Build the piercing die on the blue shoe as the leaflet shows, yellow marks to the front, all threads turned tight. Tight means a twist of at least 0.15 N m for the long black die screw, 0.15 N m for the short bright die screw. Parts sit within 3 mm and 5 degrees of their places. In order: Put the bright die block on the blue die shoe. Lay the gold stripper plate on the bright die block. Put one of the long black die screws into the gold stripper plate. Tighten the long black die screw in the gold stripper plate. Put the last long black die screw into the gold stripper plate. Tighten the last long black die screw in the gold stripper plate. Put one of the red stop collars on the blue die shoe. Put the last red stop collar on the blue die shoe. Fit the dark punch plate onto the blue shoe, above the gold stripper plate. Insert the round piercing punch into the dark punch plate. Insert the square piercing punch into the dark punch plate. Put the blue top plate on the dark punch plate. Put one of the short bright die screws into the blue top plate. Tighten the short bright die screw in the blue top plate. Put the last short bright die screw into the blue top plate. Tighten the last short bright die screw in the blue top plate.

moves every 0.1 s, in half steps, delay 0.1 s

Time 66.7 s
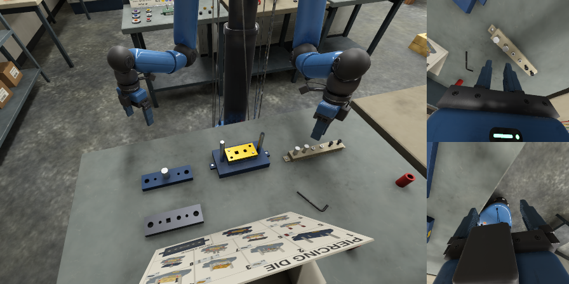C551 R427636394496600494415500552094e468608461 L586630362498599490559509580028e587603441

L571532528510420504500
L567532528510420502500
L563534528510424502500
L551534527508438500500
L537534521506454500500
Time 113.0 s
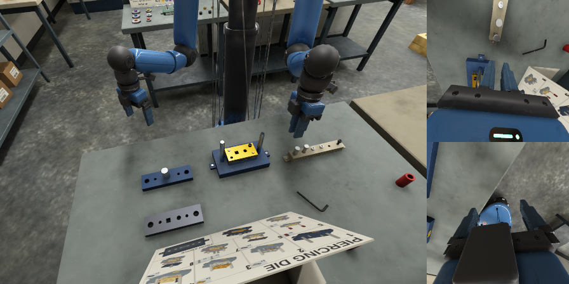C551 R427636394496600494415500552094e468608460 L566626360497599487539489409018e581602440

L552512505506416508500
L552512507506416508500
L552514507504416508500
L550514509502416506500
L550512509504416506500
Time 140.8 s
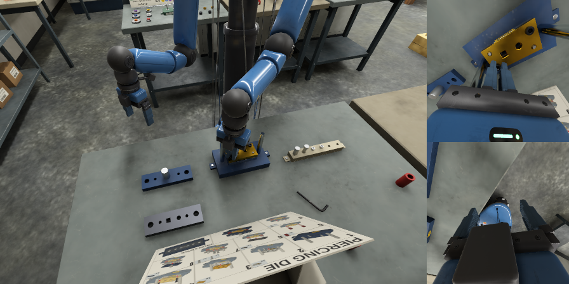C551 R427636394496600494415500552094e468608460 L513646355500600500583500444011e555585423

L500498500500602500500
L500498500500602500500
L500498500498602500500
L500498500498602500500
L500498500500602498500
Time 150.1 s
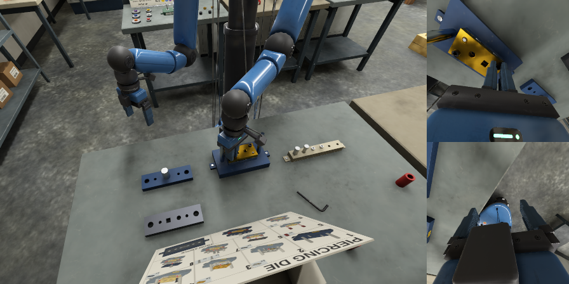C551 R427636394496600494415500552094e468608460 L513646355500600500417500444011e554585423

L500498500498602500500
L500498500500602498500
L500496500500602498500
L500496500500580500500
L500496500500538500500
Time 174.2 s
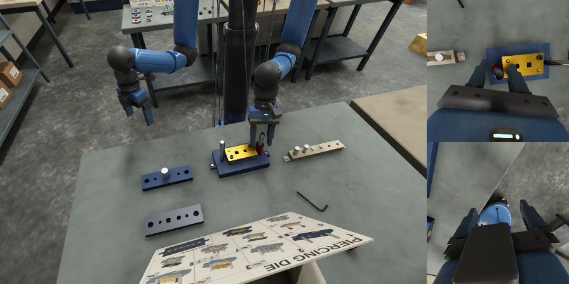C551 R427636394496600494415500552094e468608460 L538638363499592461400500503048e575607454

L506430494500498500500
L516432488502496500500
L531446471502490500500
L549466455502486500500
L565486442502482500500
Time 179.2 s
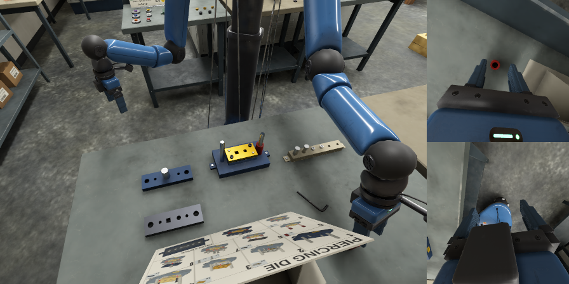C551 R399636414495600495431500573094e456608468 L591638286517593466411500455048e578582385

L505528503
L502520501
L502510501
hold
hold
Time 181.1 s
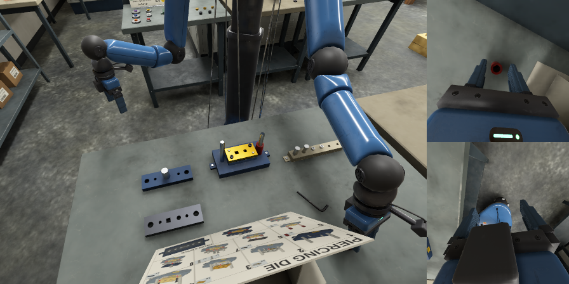C551 R399636414495600495431500573094e456608468 L592648285517593467411500454048e578579383

L500508500
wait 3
L500500500500500500460
L500500500500500500460
L500498500499500498460
hold
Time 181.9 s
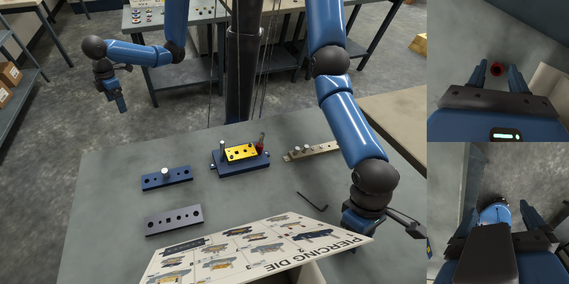C551 R399636414495600495431500573094e456608468 L592651285518593467411500454048e578578382

L499500502500500500460
L501500502500500500469
L500500500
hold
hold
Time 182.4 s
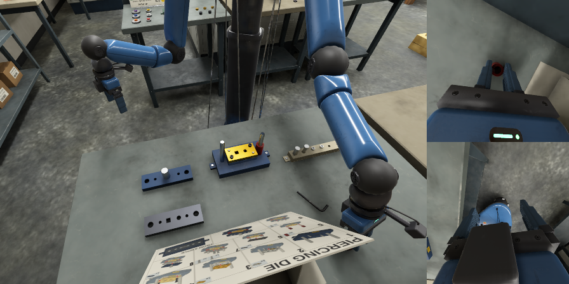C551 R399636414495600495431500573094e456608468 L592650285518593467411501454027e578578382

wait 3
L500494500
L501488502
L495474506
L488464510500502500500
L471458523501506502500
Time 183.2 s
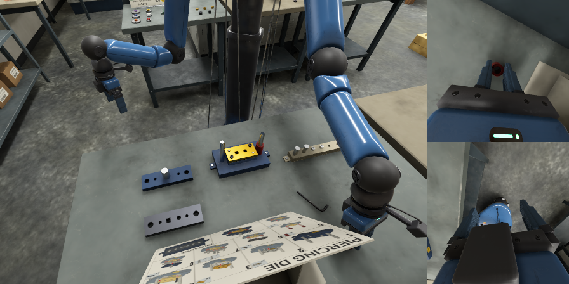C551 R399636414495600495431500573094e456608468 L591647285518593467411501454027e578581385

L455458537501508502500
L438464552502510499500
L428468559502512499500
L423470563502514499500
L422468565502516499500
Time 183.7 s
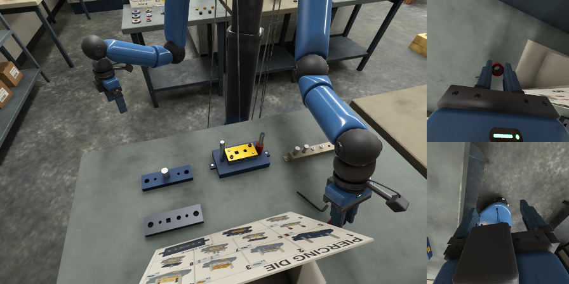C551 R399636414495600495431500573094e456608468 L578638296515593466408501461027e573591396

L422468565502516501500
L421468564502516501500
L423466565502516499500
L423464565500518500500
L423462565501518502500
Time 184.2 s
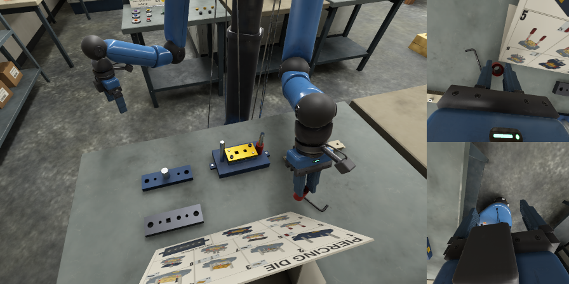C551 R399636414495600495431500573094e456608468 L554628316509593466403501478027e565600411

L424462567502518501500
L426460566502520499500
L425460564500520500500
L425460562500520500500
L425464562500522500500
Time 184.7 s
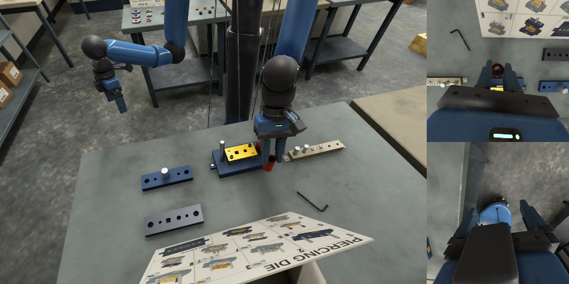C551 R399636414495600495431500573094e456608468 L533617334502594465400501496027e560603418

L425470562500522500500
L422476559499522502500
L420486553499522502500
L423494548498522501500
L438504536498518501500
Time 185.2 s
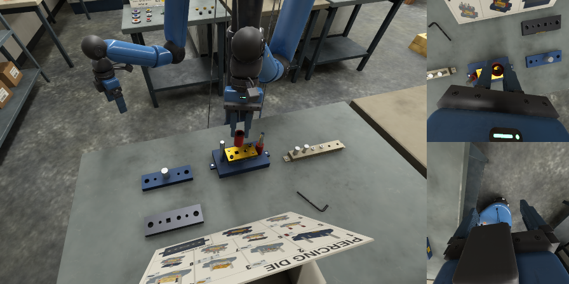C551 R399636414495600495431500573094e456608468 L512611350494593464401500517027e554603424

L456512522500512500500
L476516511500506500500
L491514505
L499508502
L500502500
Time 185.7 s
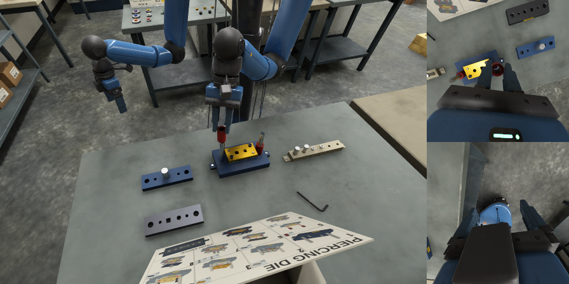C551 R399636414495600495431500573094e456608468 L503614355491593464403501525027e553604426

hold
hold
hold
L502500501500502500500
L503502503
L503506503
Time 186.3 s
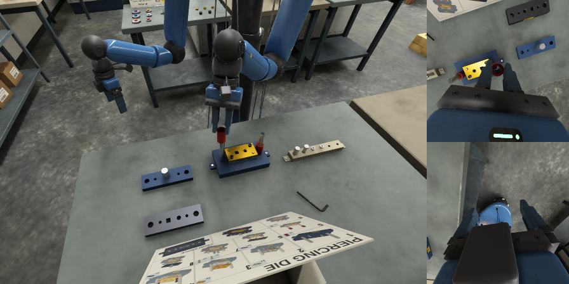C551 R399636414495600495431500573094e456608468 L503614355491593464403501525027e553604426

L503508503499500502500
L503510503
L502510501
L500518500
L501524502
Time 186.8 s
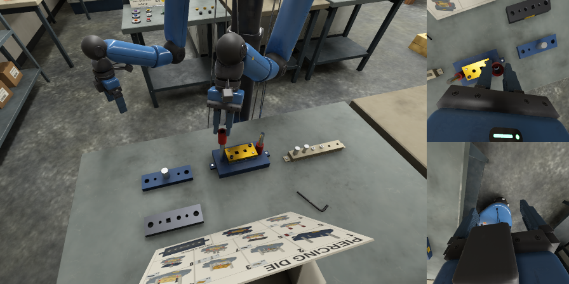C551 R399636414495600495431500573094e456608468 L504618355490593464403500526027e555605428

L501530502
L500534500
L500536500
L501536502
L501534502
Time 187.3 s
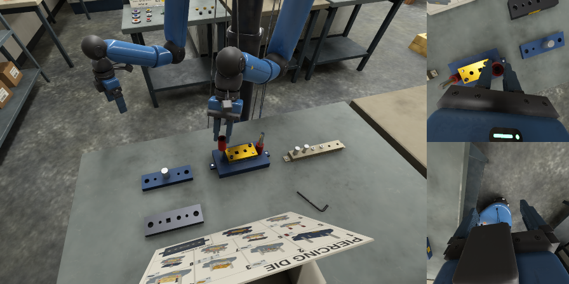C551 R399636414495600495431500573094e456608468 L504627355490593464403500525027e558607432

L501536502500502500500
L501536502
L501536502
L501534502
L501532502
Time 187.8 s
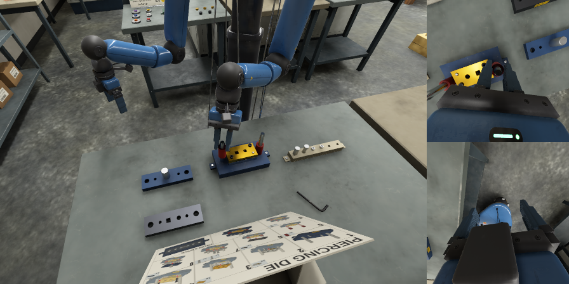C551 R399636414495600495431500573094e456608468 L504637355490593463403500526027e560607434

L501528502
L501522502
L501512502
L501506502
hold
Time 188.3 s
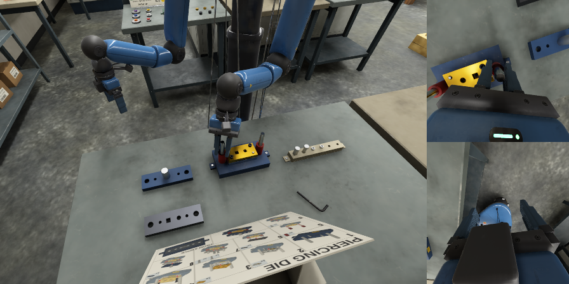C551 R399636414495600495431500573094e456608468 L504644355490593463404500526027e561608436

hold
L501502502500500500515
L501500502
hold
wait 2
L500498500
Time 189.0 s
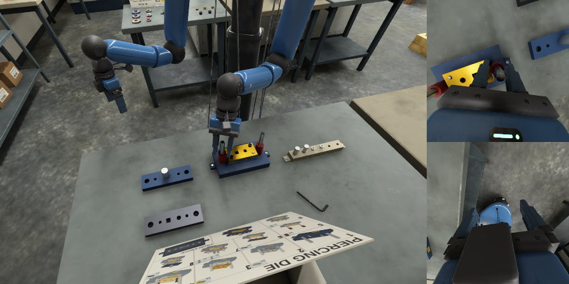C551 R399636414495600495431500573094e456608468 L504644355490592463404500526042e562608436

hold
hold
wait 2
L500490500500500500534
L500478500
L500462500
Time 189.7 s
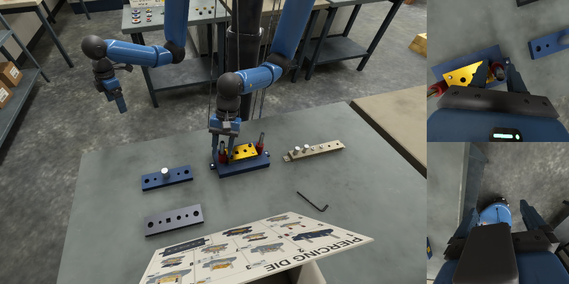C551 R399636414495600495431500573094e456608468 L504643355490592463404500526042e561608436

L500446500500498500500
L501434498502496501500
L502432493503490503500
L506444484506476507500
L511462474512462511500
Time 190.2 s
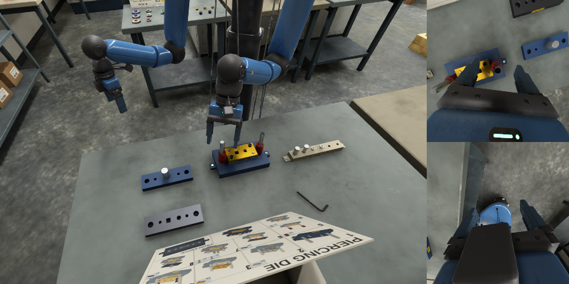C551 R399636414495600495431500573094e456608468 L504628355490593464403498522076e558606431

L516480464517446516500
L518492455520432519500
L520498450520424519500
L523502451520422517500
L523506451519422515500
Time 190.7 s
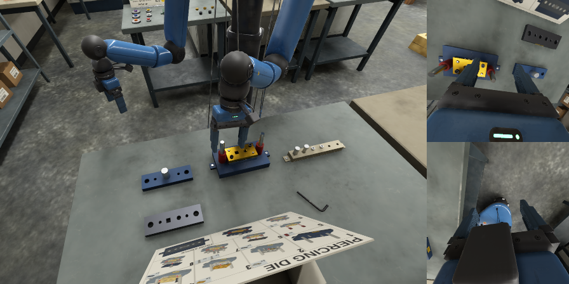C551 R399636414495600495431500573094e456608468 L509623343493597476410484459076e553600416

L523514451518420511500
L525528453517420509500
L527544452517422507500
L529560451516420506500
L530568453514422504500
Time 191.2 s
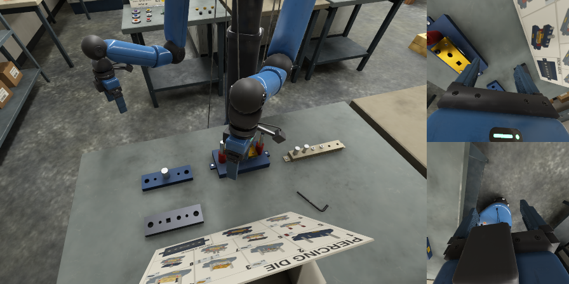C551 R399636414495600495431500573094e456608468 L516631329498599490466490407076e552593403

L527562458511430503500
L523552466511442501500
L516536476506460500500
L509520487504476499500
L503508495
